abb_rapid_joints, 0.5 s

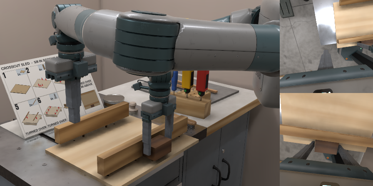R joints 74 15 -95 119 -108 90 136, 425 13 62, 0 0 -100, -53 -85 0, 102. L joints 100 44 -97 99 -83 89 22, 624 261 250, 0 -1 -100, -53 -85 0, 0. Torso joints 809. Base. Camera 314 1114 624, 15 -93 -32, -99 -16 1
T_ROB_R: MoveAbsJ [73.6,15.4,-94.7,119.1,-108.5,90.0,136.3], vmax, fine, tool0;
T_ROB_R: g_MoveTo 101.6;
T_ROB_L: MoveAbsJ [100.3,44.1,-96.6,99.0,-82.8,89.1,22.3], vmax, fine, tool0;
T_ROB_L: g_MoveTo 0.0;
Set_torso [809.4];
Set_base [0.0,0.0,0.0];

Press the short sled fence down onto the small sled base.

T_ROB_R: MoveAbsJ [76.8,15.3,-91.4,121.1,-103.5,92.3,137.7], vmax, fine, tool0;
T_ROB_R: g_MoveTo 112.5;
T_ROB_L: MoveAbsJ [95.9,25.7,-97.4,86.6,-85.7,83.1,28.4], vmax, fine, tool0;
Set_torso [806.7];
Set_base [0.1,0.0,0.0];
